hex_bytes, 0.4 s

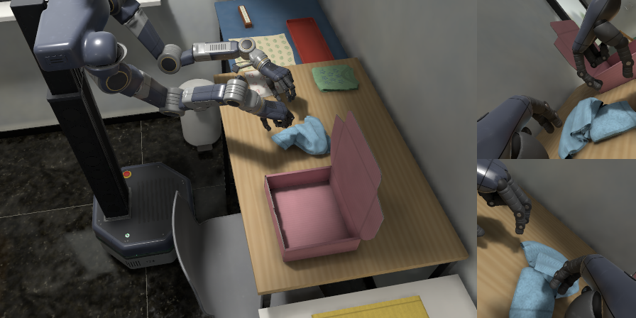R 117 1043 995, 15 99 2, 97 -15 21, 42, tips 15 20 124, 24 76 125, 6 76 125, -10 40 66, -22 39 59. L 155 1054 1144, 41 79 -46, -53 62 58, 52, tips 15 -13 124, 23 -80 126, 6 -81 126, -10 -40 66, -22 -39 60. Base. Camera 1996, -1 78 63, 100 1 0

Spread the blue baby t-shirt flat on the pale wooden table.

86E8E596C90C85656E834800800800800800800800800800800800800800800800800800800800800800758800800800800800800800800800800800800800800800800800800
